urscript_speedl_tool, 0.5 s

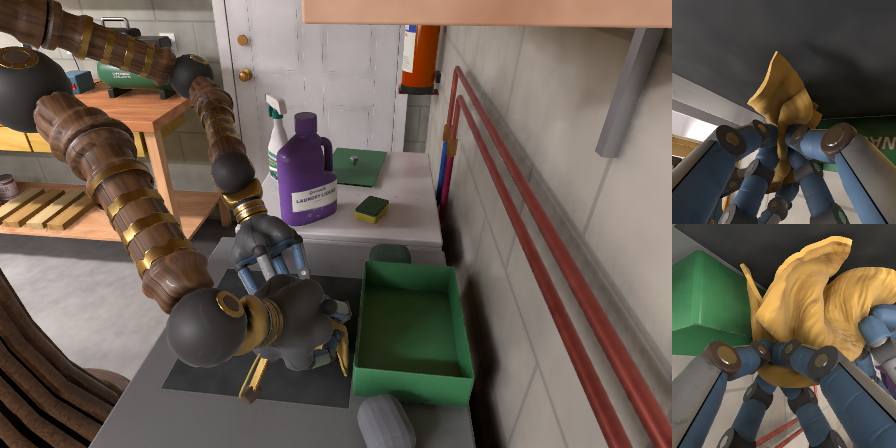R -11 497 515, 45 60 67, -29 -61 74, 8, tips 0 -24 184, 8 -13 178, -2 4 174, -11 -5 180. L -81 536 580, 42 68 -60, 9 63 78, 3, tips 0 12 180, 14 -3 181, 3 -11 181, -11 4 181. Base. Camera 610, 0 52 85, 100 0 0

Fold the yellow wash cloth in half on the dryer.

speedl(in_tool([0.000, 0.000, 0.000, 0.00, 0.00, 0.00]), a=5) # right
rq_move(254) # right
set_thumb([0.000, 0.000, 0.000]) # right
set_index([0.000, 0.000, 0.000]) # right
set_middle([0.000, 0.000, 0.000]) # right
set_ring([0.000, 0.000, 0.000]) # right
speedl(in_tool([-0.064, -0.017, -0.037, 0.24, 0.08, -0.35]), a=5) # left
rq_move(255) # left
set_thumb([0.000, 0.000, 0.000]) # left
set_index([0.000, 0.000, 0.000]) # left
set_middle([0.000, 0.000, 0.000]) # left
set_ring([0.000, 0.000, 0.000]) # left
set_base([0.000, 0.000, 0.000])
